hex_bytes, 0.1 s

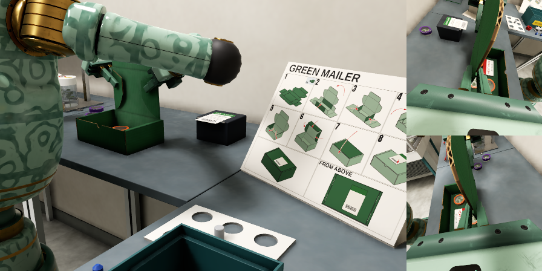R -161 222 1190, -64 57 52, 62 -2 79, 12. L -282 223 1287, 65 56 -51, -62 1 -78, 12. Base. Camera 392, 0 30 95, 100 1 0

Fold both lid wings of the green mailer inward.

7887E674E7FF6FB80589E7A881C78480772480B86A800800800
